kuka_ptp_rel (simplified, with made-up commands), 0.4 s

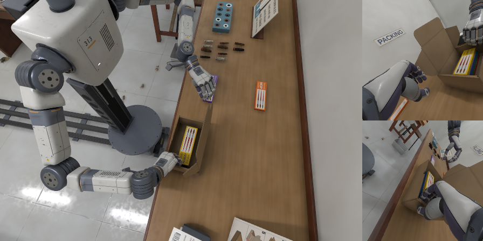R joints 18 45 -16 97 85 -77 -81, 504 -267 866, 27 8 -96, -5 100 7, 9, tips 16 35 123, 21 58 125, 4 60 125, -13 59 123, -28 60 109. L joints 64 53 -92 121 -5 -34 79, 532 68 945, 42 -32 -85, -68 50 -53, 21, tips 15 -27 124, 21 -63 125, 4 -63 125, -13 -62 121, -27 -64 109. Torso joints 726. Base. Camera 629 -393 1676, -18 38 -90, 93 38 -3

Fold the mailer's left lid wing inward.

R: PTP_REL {A1 -0.43, A2 -0.25, A3 -0.14, A4 -0.36, A5 -0.25, A6 0.46, A7 -0.57}
R: GRIP(7.9)
R: SET_thumb({thumb_x -0.6, thumb_y -5.5, thumb_z 0.2})
R: SET_index({index_x 0.0, index_y -5.1, index_z 0.3})
R: SET_middle({middle_x 0.0, middle_y -3.6, middle_z -0.1})
R: SET_ring({ring_x -0.2, ring_y 0.9, ring_z -0.5})
R: SET_little({little_x 0.0, little_y -5.1, little_z 0.1})
L: PTP_REL {A1 -4.85, A2 -2.65, A3 9.11, A4 -15.93, A5 -6.89, A6 24.02, A7 1.43}
L: GRIP(16.5)
L: SET_index({index_x 0.0, index_y 6.0, index_z 0.1})
L: SET_middle({middle_x 0.0, middle_y 4.7, middle_z 0.1})
L: SET_ring({ring_x 0.0, ring_y 5.1, ring_z 0.1})
L: SET_little({little_x 0.0, little_y 4.7, little_z 0.0})
